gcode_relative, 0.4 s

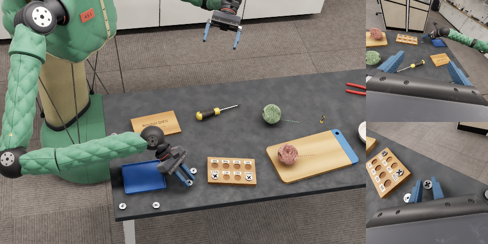R 867 -333 38, 79 1 -62, 1 -100 0, 24. L 677 140 259, 32 -88 -34, -93 -36 7, 110. Camera 1342 -1195 1611, -32 53 -78, 82 57 5

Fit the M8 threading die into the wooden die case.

T1 G91 G1 X29.5 Y72.1 Z28.5 A-0.1 B-0.2 C4.7 S0.0
T2 G91 G1 X0.4 Y-0.1 Z-0.3
